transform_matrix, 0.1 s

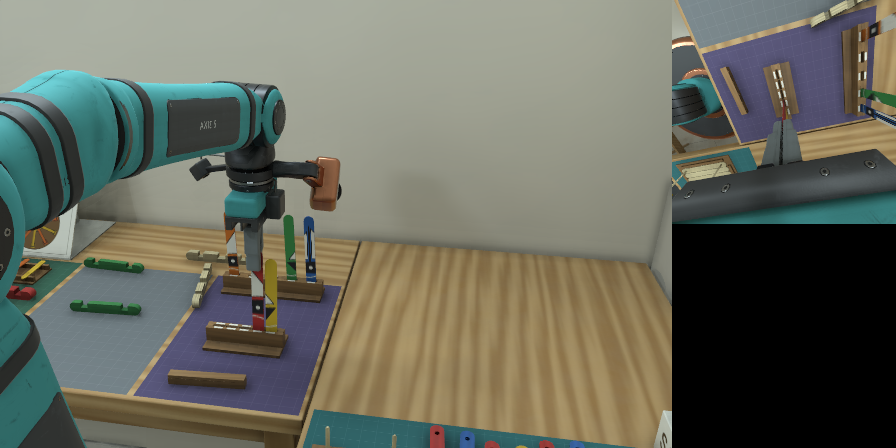R 446 -109 151, 0 1 -100, 98 -18 0, 1. Camera -426 -215 594, 92 -2 -40, -1 -100 1
matrix: 0.181 0.983 0.001 0.446 0.983 -0.181 0.009 -0.109 0.009 -0.001 -1.000 0.151; gripper: 0.001

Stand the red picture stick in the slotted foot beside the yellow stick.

matrix: 0.182 0.983 0.001 0.446 0.983 -0.182 0.006 -0.110 0.007 0.000 -1.000 0.137; gripper: 0.000
